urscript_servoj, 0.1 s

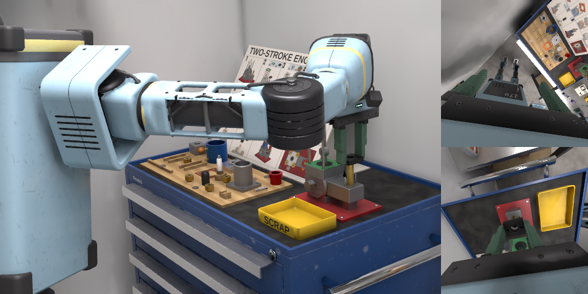R joints 117 95 -99 96 -91 98 -55, 319 -610 123, 0 0 -100, -83 56 0, 40. L joints 162 -2 -117 58 -24 105 -127, 361 -10 478, 0 0 -100, 0 -100 0, 110. Torso joints 509. Base. Camera -997 -889 558, 88 37 -29, 37 -93 -6
servoj([2.0447, 1.6586, -1.7319, 1.6768, -1.5834, 1.7117, -0.9548]) # right
rq_move(163) # right
servoj([2.8316, -0.0346, -2.0490, 1.0192, -0.4257, 1.8339, -2.2128]) # left
rq_move(0) # left
set_torso([0.509])
set_base([0.000, 0.000, 0.0000])

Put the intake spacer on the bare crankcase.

servoj([2.0357, 1.6601, -1.7383, 1.6718, -1.5765, 1.6956, -0.9601]) # right
rq_move(192) # right
